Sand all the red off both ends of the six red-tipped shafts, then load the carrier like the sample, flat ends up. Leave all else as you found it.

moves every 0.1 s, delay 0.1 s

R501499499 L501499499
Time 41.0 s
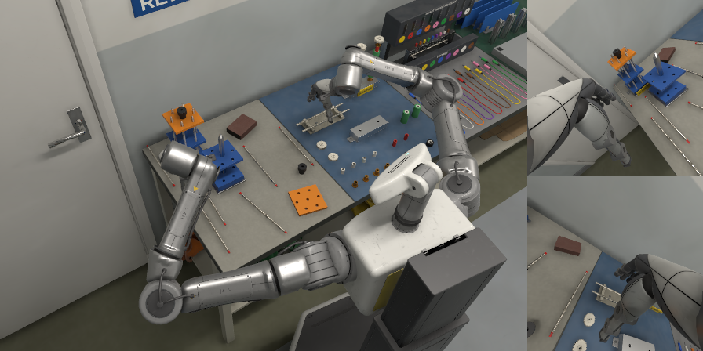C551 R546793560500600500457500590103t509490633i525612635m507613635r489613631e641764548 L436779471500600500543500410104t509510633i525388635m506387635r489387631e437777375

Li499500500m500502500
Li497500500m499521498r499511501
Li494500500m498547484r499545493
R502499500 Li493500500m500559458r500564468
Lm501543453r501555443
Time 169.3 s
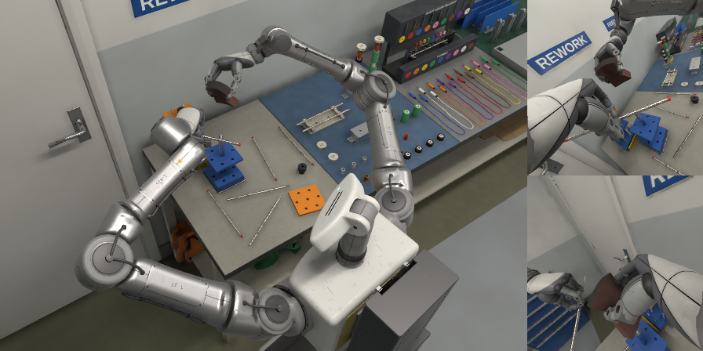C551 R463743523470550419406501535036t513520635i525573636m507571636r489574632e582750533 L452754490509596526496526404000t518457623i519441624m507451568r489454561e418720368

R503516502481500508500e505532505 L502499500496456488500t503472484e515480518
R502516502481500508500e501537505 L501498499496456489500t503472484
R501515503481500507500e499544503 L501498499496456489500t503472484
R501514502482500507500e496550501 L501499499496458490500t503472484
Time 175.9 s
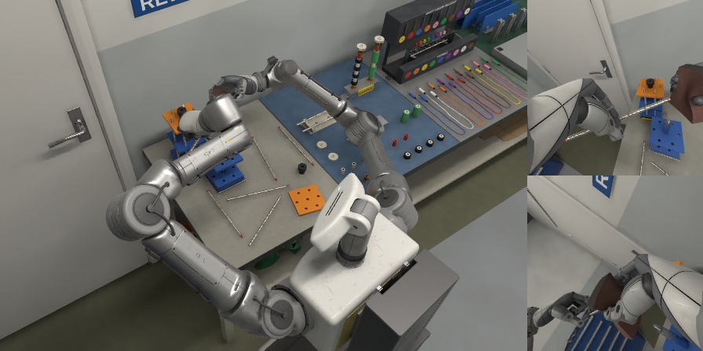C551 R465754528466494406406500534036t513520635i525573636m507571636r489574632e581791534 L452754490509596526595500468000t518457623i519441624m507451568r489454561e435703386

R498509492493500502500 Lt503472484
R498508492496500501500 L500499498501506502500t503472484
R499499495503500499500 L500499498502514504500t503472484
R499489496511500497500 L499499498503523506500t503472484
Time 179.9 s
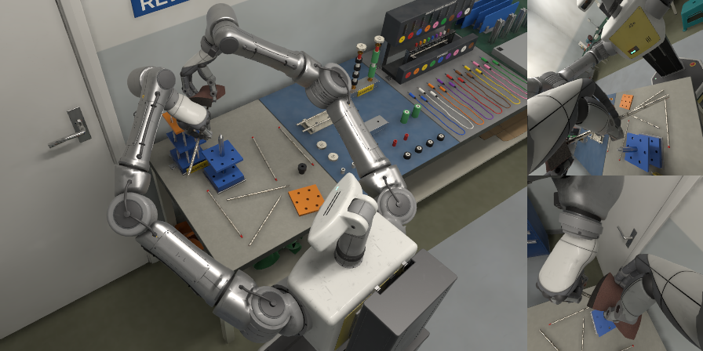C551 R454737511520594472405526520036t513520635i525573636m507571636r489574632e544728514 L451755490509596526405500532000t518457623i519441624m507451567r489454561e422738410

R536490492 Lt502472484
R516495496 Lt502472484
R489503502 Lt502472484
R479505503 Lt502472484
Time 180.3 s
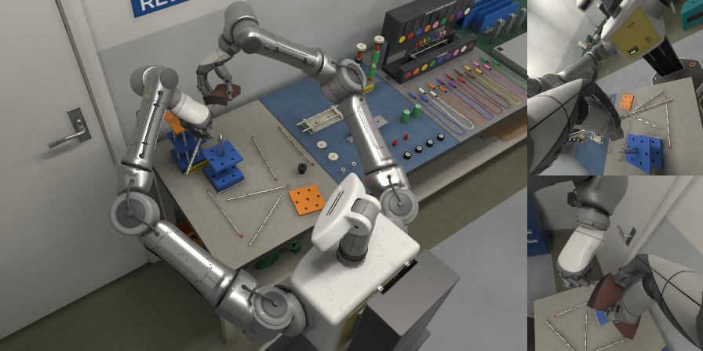C551 R463734510518594473405524520036t513520635i525573636m507572636r489574632e553728519 L452754490509596526405500532000t518457623i519441624m507451567r489454561e422738410

R487503501 Lt502472484
Lt502472484
Lt502472484
Lt502472484
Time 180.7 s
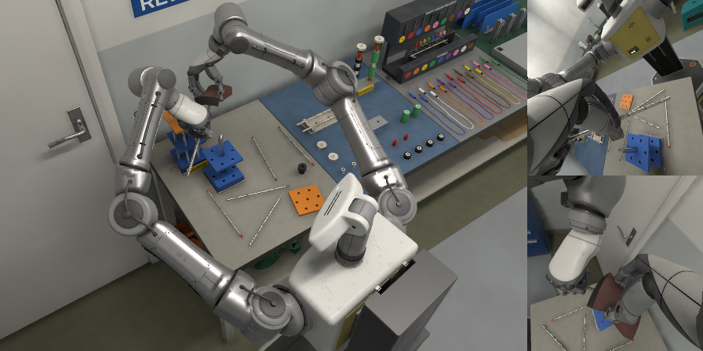C551 R458736510519594473405525520036t513520635i525573636m507571636r489574632e548728516 L452754490509596526405500532000t518457623i519441624m507451567r489454561e422738410

Lt502472484
Lt502472484
R501500500 Lt502472484
L501499499t502472484
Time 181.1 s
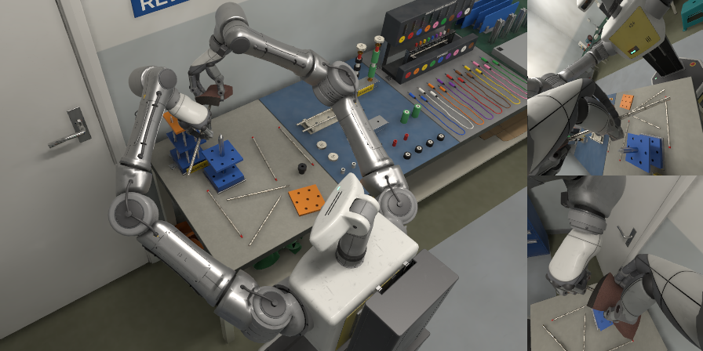C551 R458736511519594473405525520036t513520635i525573636m507571636r489574632e548728517 L452754490509596526405500532000t518457623i519441624m507451567r489454561e422738410

Lt502472484
Lt502472484
Lt502472484
R497501500 Lt502472484
R486504502 Lt502472484
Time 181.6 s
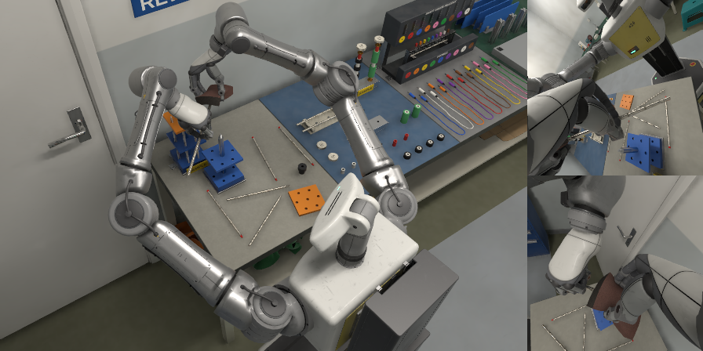C551 R459736511519594473405525520036t513520635i525573636m507571636r489574632e549728517 L452754490509596526405500532000t518457623i519441624m507451567r489454561e422738410

R482504503 Lt502472484
R499500499e497498498 Lt502472484
R521494494 L501499499t502472484
R535490492 Lt502472483
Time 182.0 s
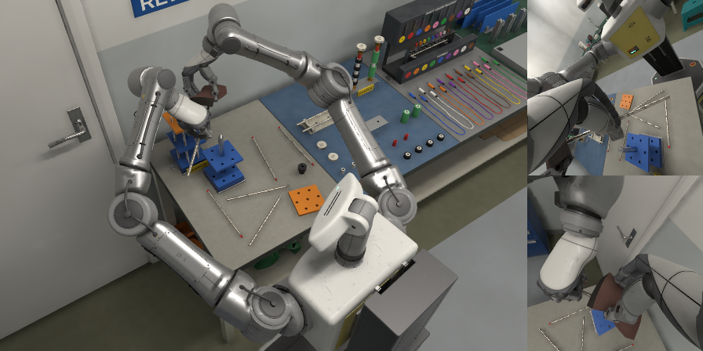C551 R455737511519594473405525520036t513520635i525573636m507571636r489574632e545728515 L451755490509596526405501532000t518457623i519441624m507451567r489454561e422738410

R529491494501500501500 Lt502472483
R504498499503502504500 Lt502472484
R480504503506505507500 Lt502472484
R469505506507506508500 Lt502472484
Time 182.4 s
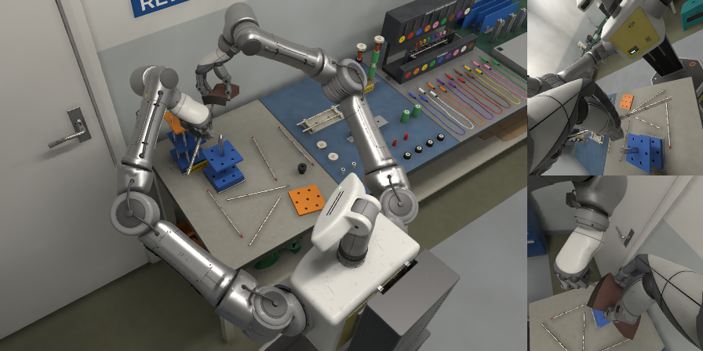C551 R462735510515596475405520523036t513520635i525573636m507571636r489574632e554727519 L452754490509596526405500532000t518457623i519441624m507451567r489454561e422738410

R477502505507506510500 Lt502472484
R502498499506507511500 Lt502472484
R525497492506507512500 Lt502472484
R536497487505507512500 Lt502472484
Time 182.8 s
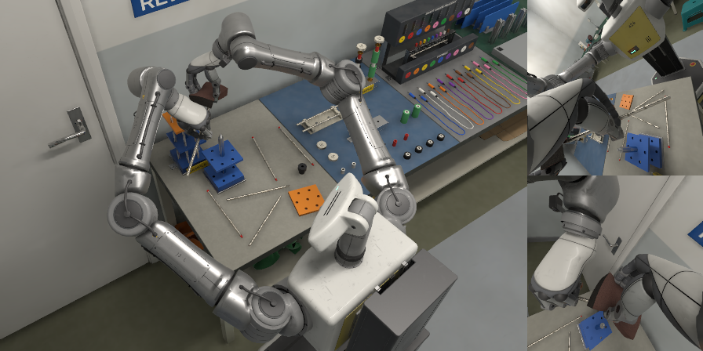C551 R456736511500599484406505533036t513520635i525573636m507571636r489574632e555729520 L451755490509596526405500532000t518457623i519441624m507451567r489454561e422738410

R529500489504507512500e540507513 Lt502472484
R505499498502507512500 Lt502472484
R483498508501506511500 Lt502472484
R472495513500506511500 Lt502472484
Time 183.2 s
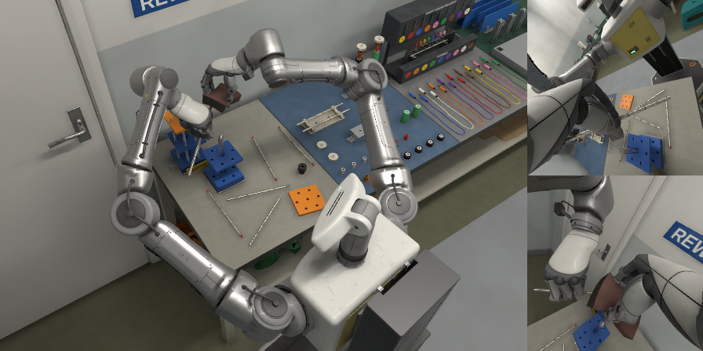C551 R462735510481598490410487542036t513520635i525573636m507571636r489574632e570732526 L452754490509596526405500532000t518457623i519441624m507451567r489454561e423738410

R479495511500506512500 Lt502472484
R502499500500506513500 Lt502472484
R523504488499506513500 Lt502472484
R532508482499504510500 Lt502472484
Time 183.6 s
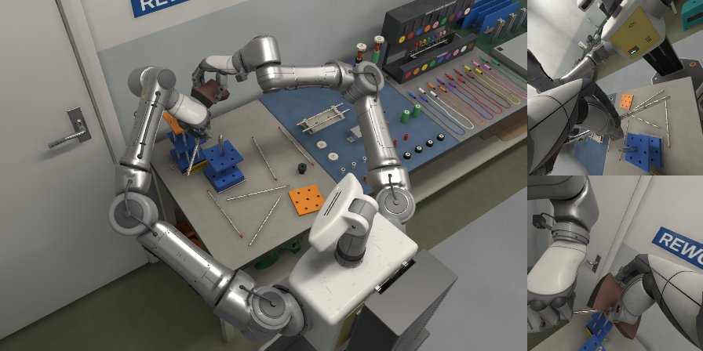C551 R458735511462592492419471551036t513520635i525573636m507571636r489574632e574738529 L451755490509596526405500532000t518457623i519441624m507451567r489454561e422738410

R524507485499502506500 Lt502472484
R501501498 Lt502472484
R482493510 Lt502472484
R473489516e477495496 Lt502472484
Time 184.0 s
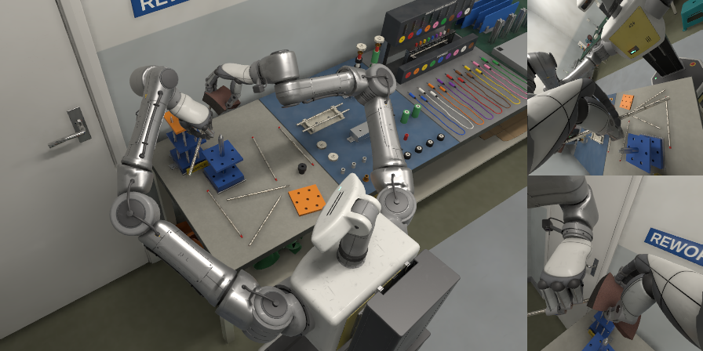C551 R462736509457590492422467552036t513520635i525573636m507571636r489574632e579740530 L452754490509596526405500532000t518457623i519441624m507451567r489454561e422738410

R479491513 Lt502472484
R500498499 Lt502472484
R519506487 Lt502472484
R528509481 Lt502472483
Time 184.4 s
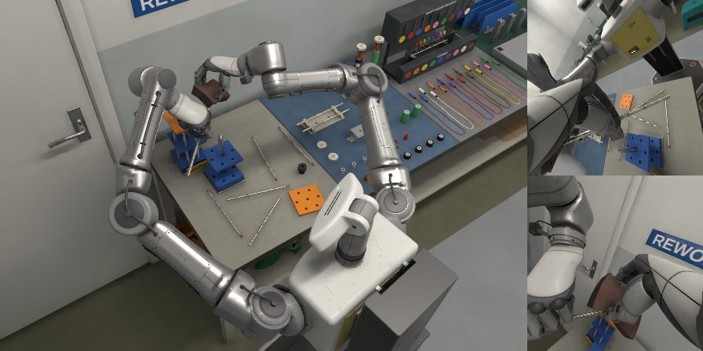C551 R457734512458590492421468552036t513520635i525573636m507571636r489574632e573739529 L451755490509596526405500532000t518457623i519441624m507451567r489454561e422738410

R522507485 Lt502472483
R502500498 Lt502472484
R482493510500499497500 Lt502472484
R471490515501497493500 Lt502472484
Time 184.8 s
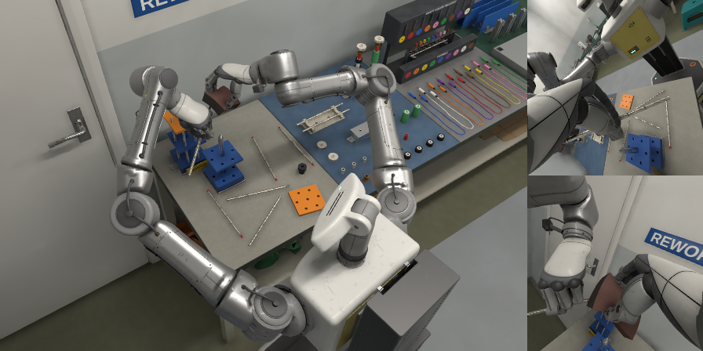C551 R461736510458590492421468552036t513520635i525573636m507571636r489574632e577739530 L452754490509596526405500532000t518457623i519441624m507451567r489454561e422738410

R475492511502496490500 Lt502472484
R497498499502495489500 Lt502472484
R517503488501494489500 Lt502472484
R529504484500494489500e510490498 Lt501472483
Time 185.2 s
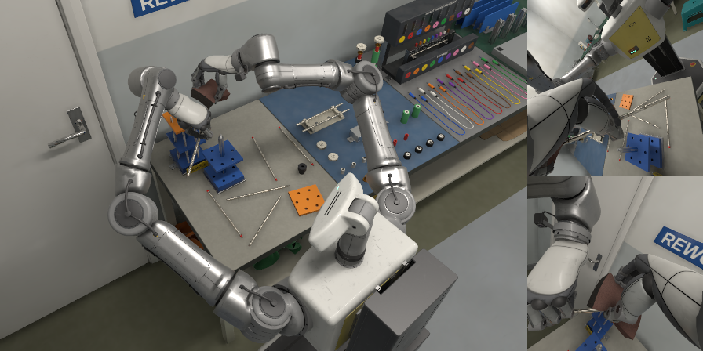C551 R456735512471595491414478547036t513520635i525573636m507571636r489574632e569735527 L451755490509596526405500532000t518457623i519441624m507451567r489454561e422738410

R523502487499494488500 Lt501472483
R500499498498494488500 Lt501472484
R481494507498494489500 Lt502472484
R483485508498496493500 Lt501472484
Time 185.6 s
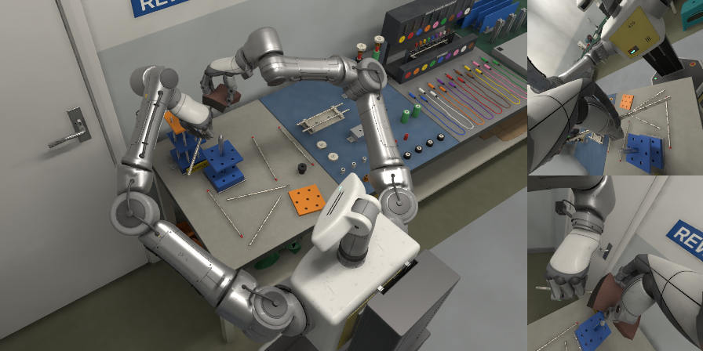C551 R462736509487598488408493539036t513520635i525573636m507571636r489574632e570731525 L452754490509596526405500532000t518457623i519441624m507451567r489454561e422738410

R495477505499498496500 Lt501472484
R503476502500499498500 Lt501472484
R503482500500499498500 Lt501472484
R501492500 Lt501472484
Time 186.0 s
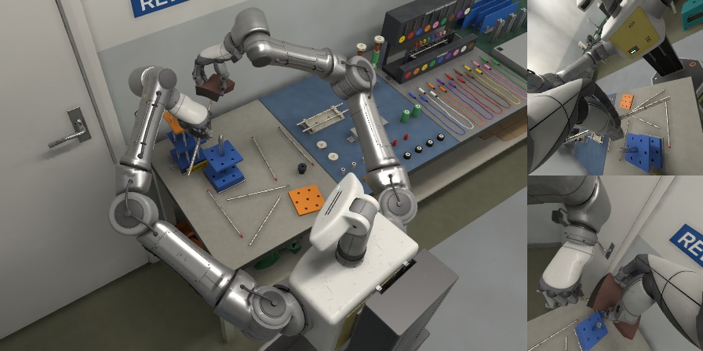C551 R459728512494599486407500536036t513520635i525573636m507571636r489574632e561726521 L452754490509596526405500532000t518457623i519441624m507451567r489454561e422738410

Lt501472484
Lt501472484
R501499499 Lt501472484
Lt501472484
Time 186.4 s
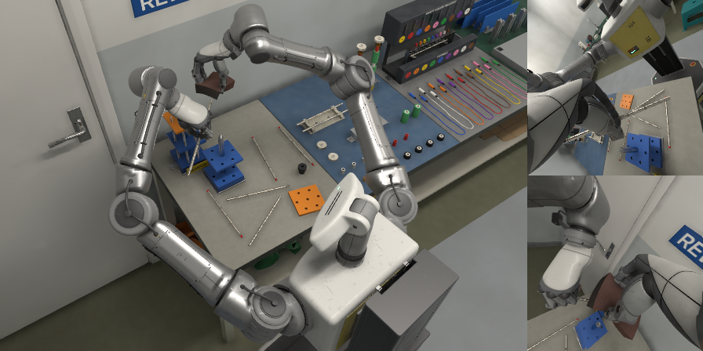C551 R459727512495599486407501536036t513520635i525573636m507571636r489574632e560725520 L452755490509596526405500532000t518457623i519441624m507451567r489454561e422738410

Lt501472484
R502498498 L502498498t501472484
Lt501472484
Lt501472484
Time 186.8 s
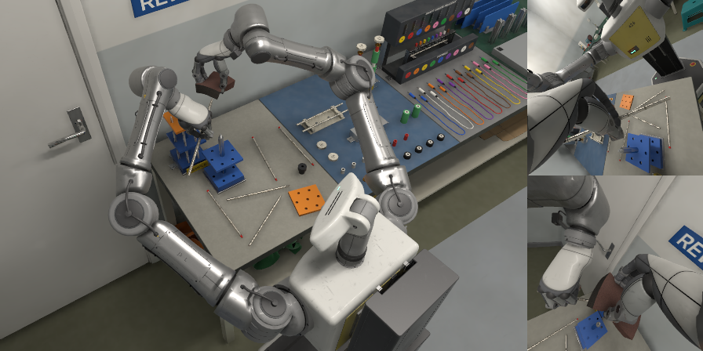C551 R459727512495599486407500536036t513520635i525573636m507571636r489574632e560725520 L452754490509596526405500532000t518457623i519441624m507451567r489454561e422738410

Lt501472484
Lt501472484
R501499499 Lt501472484
R501491499 L502506496498497500500t501472484
R501479499 L504516492496492501500t501472484
R501470498 L504527488494488502500t501472484e488509484
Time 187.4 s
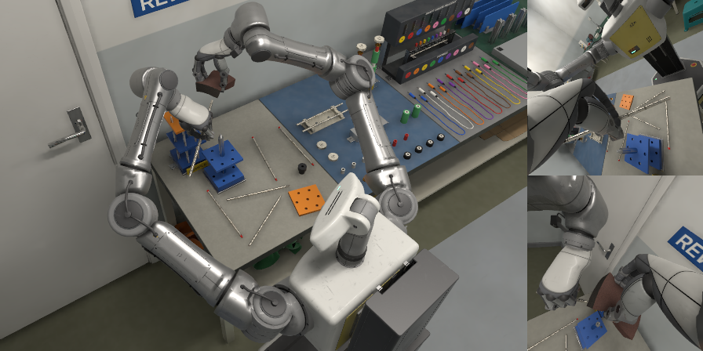C551 R460723512495599486407501536036t513520635i525573636m507571636r489574632e559723518 L453757489507597524404500527000t518457623i519441624m507451567r489454561e421739408

R500468497 L504532486493485502500t501472484e486511480
R501477498 L505535485492484501500t501472484e486512479
R501489499 L506536486492483500500t501472484e487512481
L505537487492483500500t501472484e488512481
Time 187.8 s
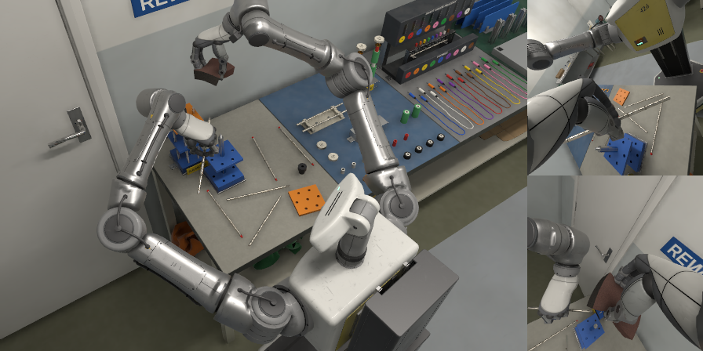C551 R460714511495599486407501536036t513520635i525573636m507571636r489574632e556718514 L454770484501599515400500508000t518457623i519441624m507451567r489454561e416742401

L505536487492483500500t501472484e489512482
L506536486492483499500t501472484e490511483
L505536486492483499500t501472484e491512483
L505536486492483498500t501472484e492511485
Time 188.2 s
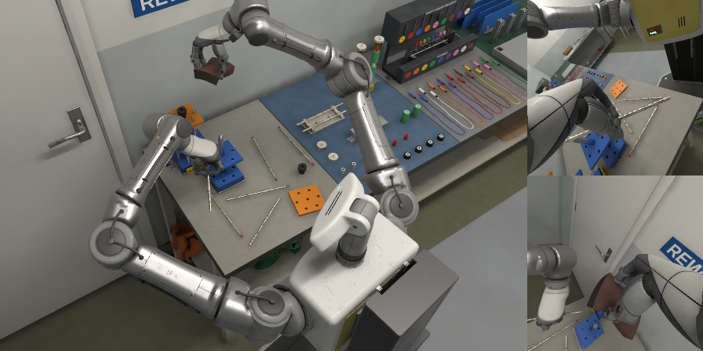C551 R460714512495599486407500536036t513520635i525573636m507571636r489574632e556718514 L456785478499600504401500484000t518457623i519441624m507451567r489454561e412746393

L504536486492484498500t501472484e493510485
L504536486492483497500t501472484
L504536486493483497500t501472484
L505536486493483496500t501472484
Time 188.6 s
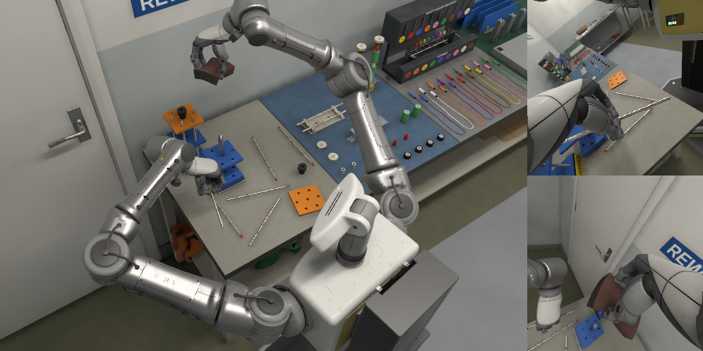C551 R460714512495599486407500536036t513520635i525573636m507571636r489574632e556718514 L457801472503600492408500460000t518457623i519441624m507451567r489454561e409750386

L504536486493484496500t501472484
L504537486493483496500t501472484e495512487
L504537486494483495500t501472484e495510484
L504538486495483495500t501472484
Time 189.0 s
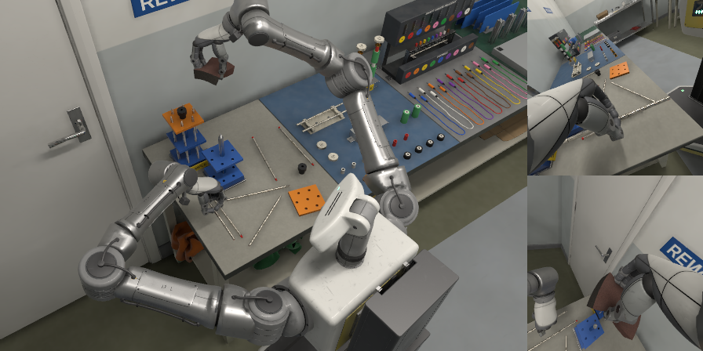C551 R459714512495599486407500536036t513520635i525573636m507571636r489574632e556718514 L459816466512598484420500440000t518457623i519441624m507451567r489454561e406755380

L503540486495484495500t501472484
L502539489496488496500t501472484
L502535494498494498500t501472484
L502528498t501472484e499514504
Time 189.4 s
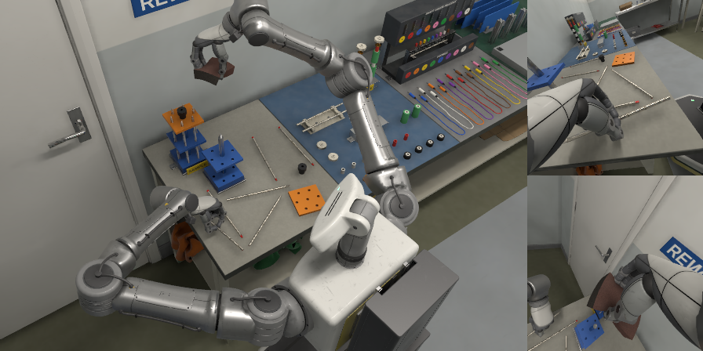C551 R459714511495599486407500536036t513520635i525573636m507571636r489574632e556718514 L460834461522595481434500425000t518457623i519441624m507451567r489454561e404763374

L502521499t501472484e500510506
L501512500t501472484
Lt501472484
Lt501472484
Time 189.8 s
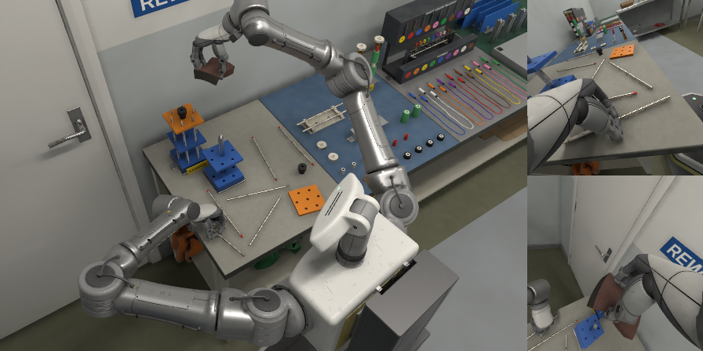C551 R460714512495599486407500536036t513520635i525573636m507571636r489574632e556718514 L461840461522596481434500425000t518457623i519441624m507451567r489454561e404765375

Lt501472484
Lt501472484
Lt501472484
Lt501472484
R501500501 Lt501472484
Lt501472484
Lt501472484
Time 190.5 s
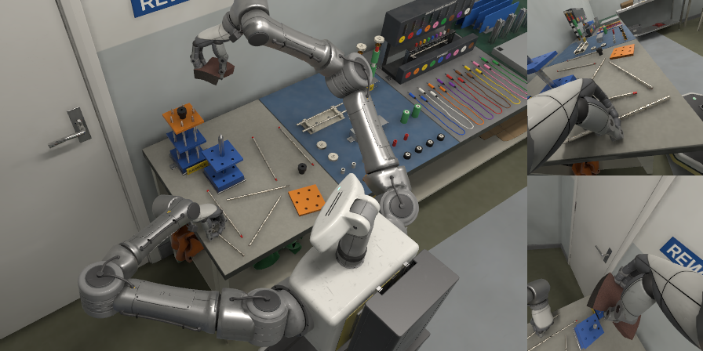C551 R459714512495599486407500536036t513520635i525573636m507571636r489574632e556718514 L461840461522596481434500425000t518457623i519441624m507451567r489454561e404765375

Lt501472484
Lt501472484
L501500499t500481491i504518489
Lt500495498i501505498
Lt500501500i500499500
hold
Lt500501500i500499500
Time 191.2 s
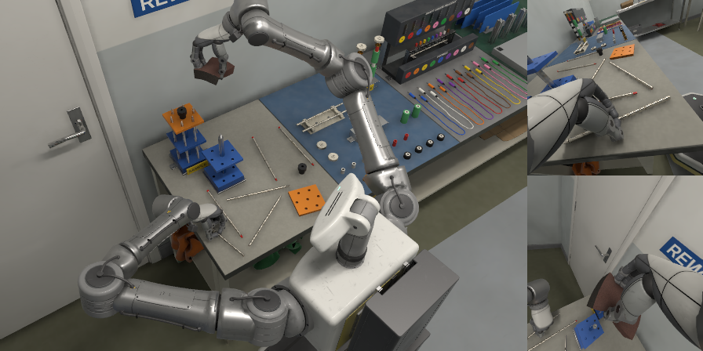C551 R459714512495599486407500536036t513520635i525573636m507571636r489574632e556718514 L461840461522596481434500425000t518458623i519440624m507451567r489454561e404765375

Lt500501500i500499500
Lt499504500i499496500
Lt499508500i499492500m500501505r500502504
Lt498510499i498489499m500502508r500503507
Li499494500m500501509r501503507
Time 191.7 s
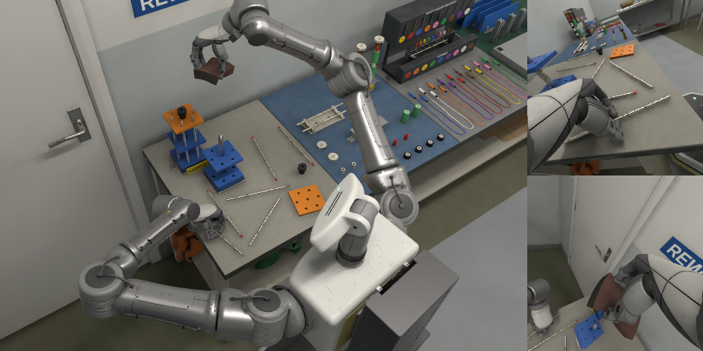C551 R459714512495599486407500536036t513520635i525573636m507571636r489574632e556718514 L460840461522596481434500425003t517463622i518435624m507452570r489455563e404765375

Lt499506499i500498500m500500507r500501506
Lt500501500m500500505r500500504
Lt500498500i500502500
hold
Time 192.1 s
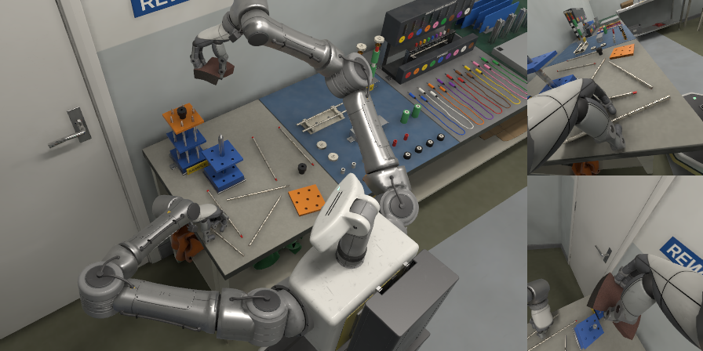C551 R459714512495599486407500536036t513520635i525573636m507571636r489574632e556718514 L461840461522596481434500425012t516470622i518430623m507453578r489457570e404765375

Lr500500501
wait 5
L501499501
hold
hold
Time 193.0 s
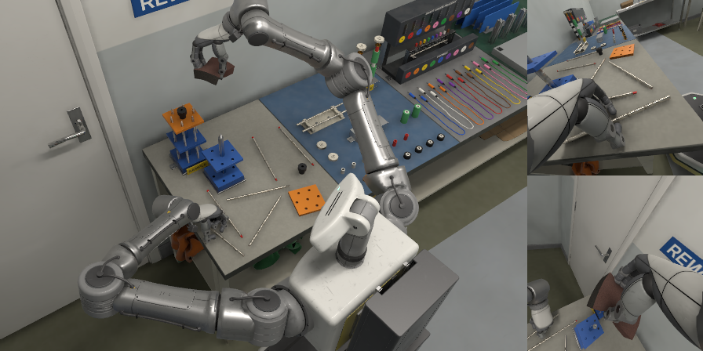C551 R459714512495599486407500536036t513520635i525573636m507571636r489574632e556718514 L460840461522596481434500425009t517467622i518432623m507453580r489457571e404765375

hold
L502485502500497500500
L503471507500494500500
L504466515500489501500
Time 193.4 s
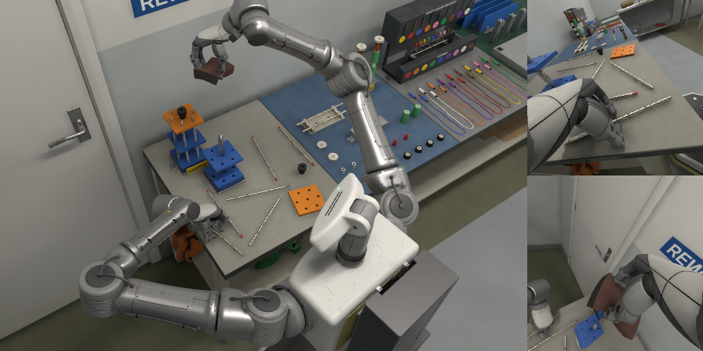C551 R459714512495599486407501536036t513520635i525573636m507571636r489574632e556718514 L461839462523596481435500424009t517467622i518432623m507453580r489457571e404764375

L506472522500484501500e505476510
L508475527501481501500e506476513
L508475528501480501500e506478512
L508476527501480501500e507480514
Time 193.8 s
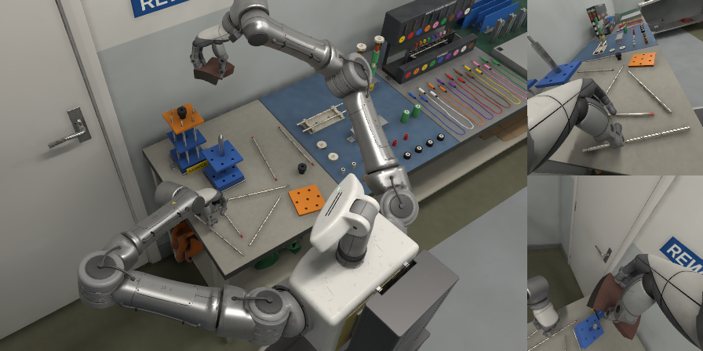C551 R459714512495599486407501536036t513520635i525573636m507571636r489574632e556718514 L463825472525596487454500411009t517467622i518432623m507453580r489457571e407752379

L508476526501480501500
L508476526501481501500
L508477527501480501500
L507477527501480501500
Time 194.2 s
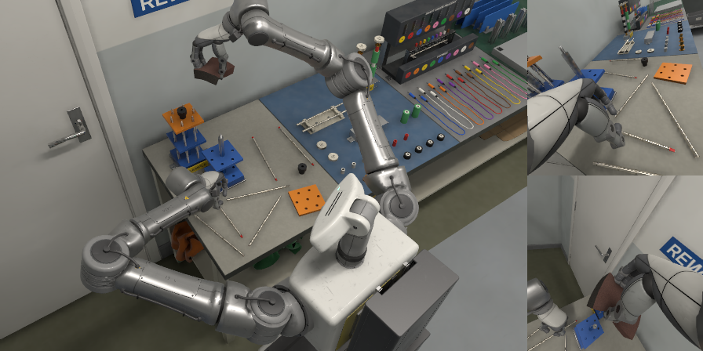C551 R459714512495599486407500536036t513520635i525573636m507571636r489574632e556718514 L465817482526596493477500403009t517467622i518432623m507453580r489457571e409747383

L508477527501480501500
L509479524501480501500
L512483520501480501500
L514492510500480501500
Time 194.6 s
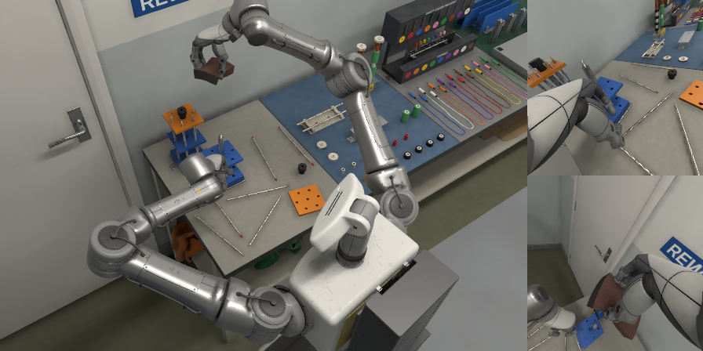C551 R459714512495599486407500536036t513520635i525573636m507571636r489574632e556718514 L468808493526597501505500400009t517467622i518432623m507453580r489457571e412744391

L517502501500480501500
L521512491500480501500e505509519
L523518485500480501500e506511521
L524520482500480501500e507512523
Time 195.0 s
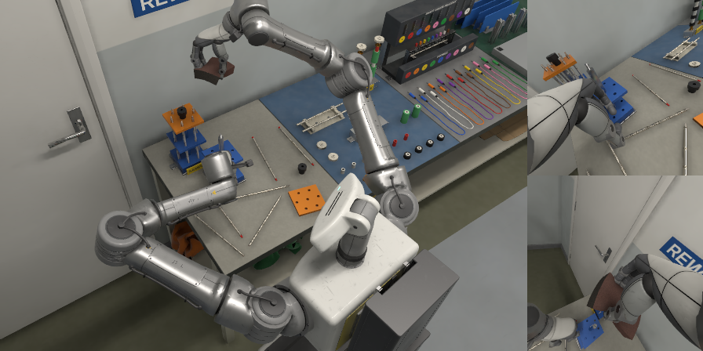C551 R459714512495599486407500536036t513520635i525573636m507571636r489574632e556718514 L475809494523597509536500407009t517467622i518432623m507453580r489457571e415746400

L525522481499480501500e509513527
L525522481499481501500e512513530
L525522481499481501500e517513534
L525522481499480501500e521513537
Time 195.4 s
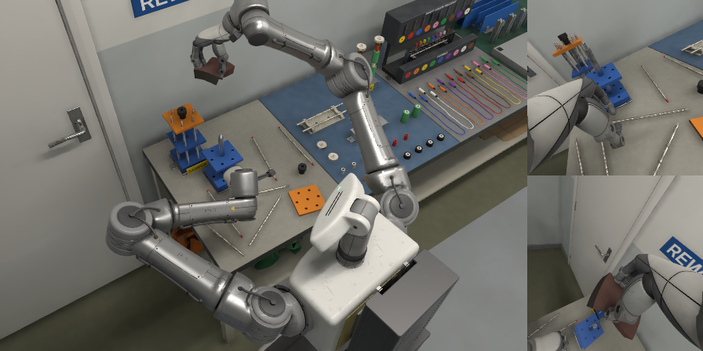C551 R460714512495599486407500536036t513520635i525573636m507571636r489574632e556718514 L484817488519597514558500418009t517467622i518432623m507453580r489457571e418750409

L525522481499480501500e524513538
L525523481499480501500
L524522482498481501500
L522520483498483501500
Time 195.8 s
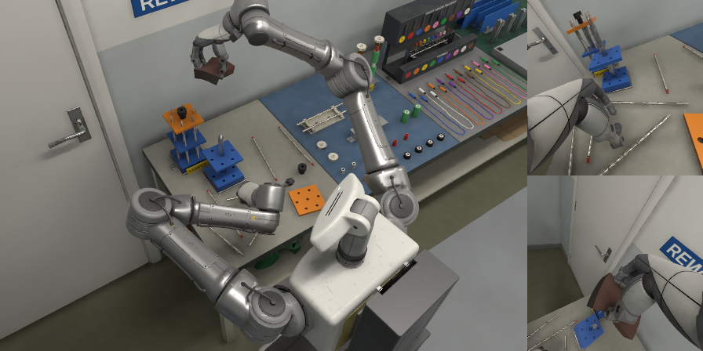C551 R460714512495599486407501536036t513520635i525573636m507571636r489574632e556718514 L493826481514597518578501437009t517467622i518432623m507453580r489457571e427756424

L518516485498486501500
L511510490499491500500
hold
hold
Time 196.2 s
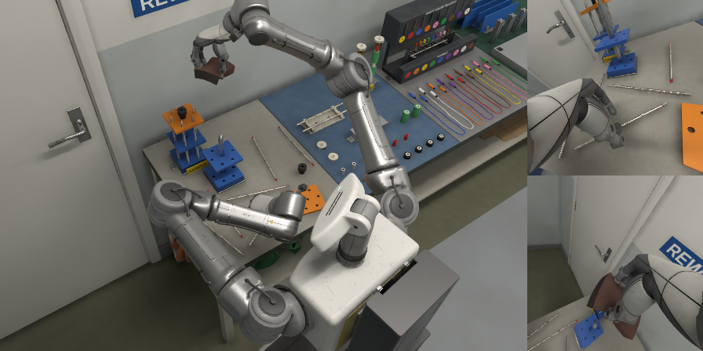C551 R460714512495599486407500536036t513520635i525573636m507571636r489574632e556718514 L500833476510598520589500455009t517467622i518432623m507453580r489457571e437762435

R500499498
hold
hold
hold
L500500499
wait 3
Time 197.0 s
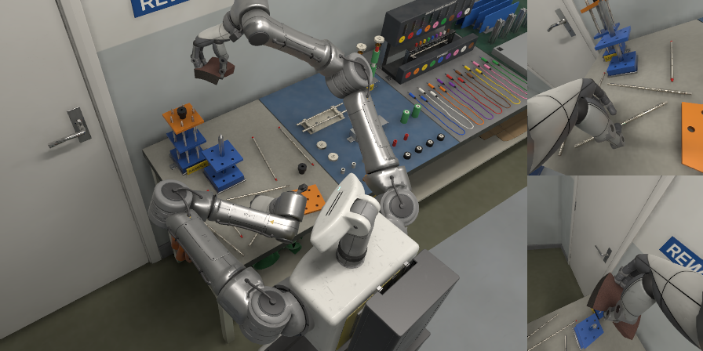C551 R460714512495599486407500536036t513520635i525573636m507571636r489574632e556718514 L500833476510598519589500454009t517467622i518432623m507453580r489457571e436762435

L499507499
L499514499
L499517499e501510501
L499515499e501507501
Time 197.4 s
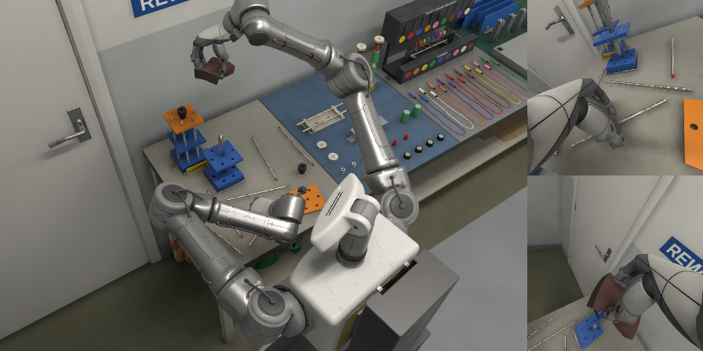C551 R460714512495599486407500536036t513520635i525573636m507571636r489574632e556718514 L500837476510598519589500454009t517467622i518432623m507453580r489457571e436765435

L500512499e499509500
L500510499
L500506499
L500504498499500500500
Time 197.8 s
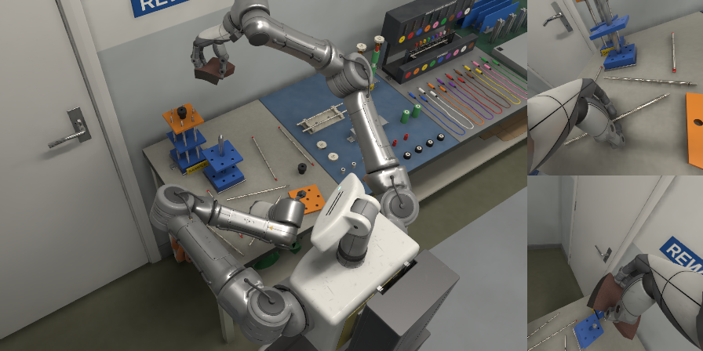C551 R460714512495599486407500536036t513520635i525573636m507571636r489574632e556718514 L500841476510598519589500454008t517467621i518432623m507453580r489457571e437768435

Lt500496500i500503500m500500499r500500499
Lt500492499i501507498m500500497r500500497
Lt501487496i502513495m500500496
Lt502480493i504519491r500500497
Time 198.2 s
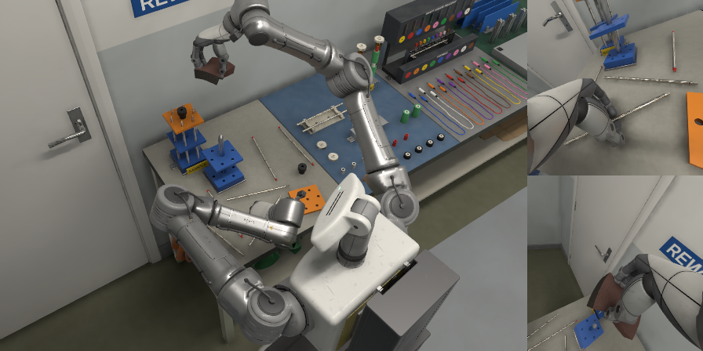C551 R460714512495599486407500536036t513520635i525573636m507571636r489574632e556718514 L500841476509598519589500455002t518463620i519436621m507453578r489457569e437768435

Lt502478491i504520489m500500497r500500497
Lt501480493i503517491m500500497r500500497
Lt502479492i504518490m500500497r500500497
Lt502478491i504519489m500500497r500499497
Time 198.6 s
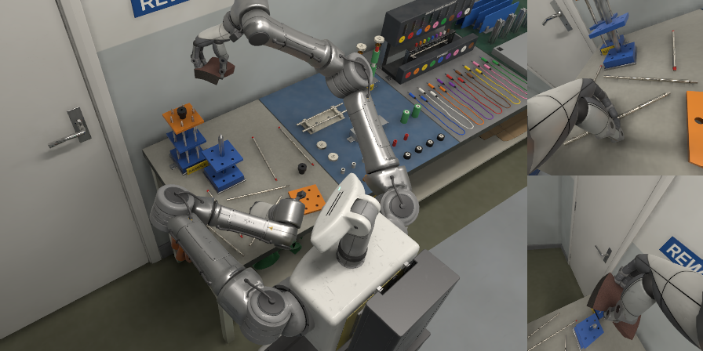C551 R460714512495599486407500536036t513520635i525573636m507571636r489574632e556718514 L500841476510598519589500455000t519458619i520441620m507453573r489457566e437768435

L500502500t502478490i504520488m500500497r500499497
R501501500499500500500 L500501500t502478490m500500497r500499497
R505512506495499502500 L500498499t502478490m500499497
R509524514491499504500 L500493500t502478490r500499498
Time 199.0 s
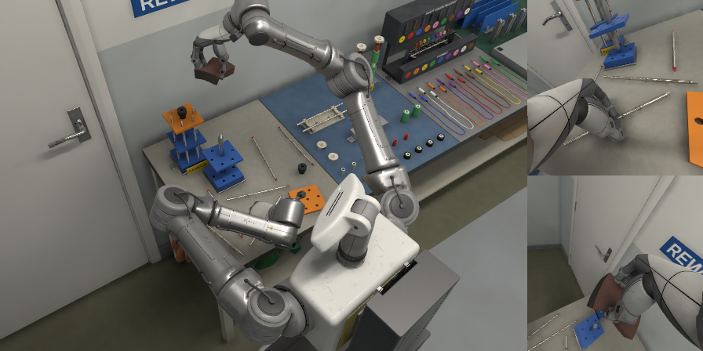C551 R460715512495599485407501536036t513520635i525573636m507571636r489574632e556719514 L500841476510598519589500455000t518458620i520441621m507453570r489456562e437768435

R514536523487499505500 L501485500t502480491i504519489
R517542526484499506500e532539528 L500477500t501485494i503514492m500499498r500499498
R518545526482499506500e534543526 L495466503t500491496i502509495r500499498
R518546526482499507500 L488457508501499500500t500492497i501507496m500499499r500498499
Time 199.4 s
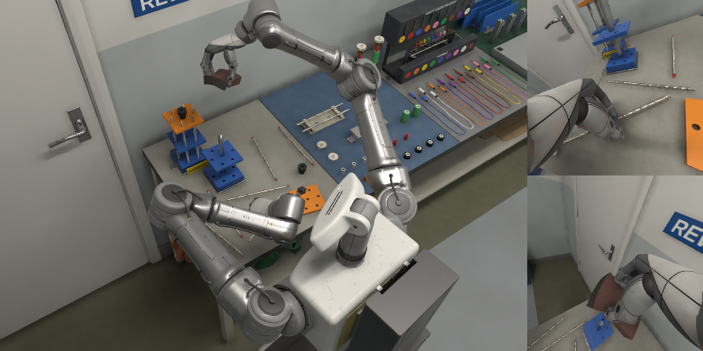C551 R465730521488593466406500534036t513520635i525573636m507571636r489574632e566731524 L499835476510598518589500454000t518458621i520441622m507452567r489454560e436765435

R517546526482499506500 L481453513501497500500t500489495i502510494r500499500e486465481
R516547527483499506500 L475455516501497499500t501486494i503513493e485468477
R516546526483499506500 L473456518502497499500t501483492i503515490e486471476
R516546525483499506500 L472456518502496499500t502481490i503518488
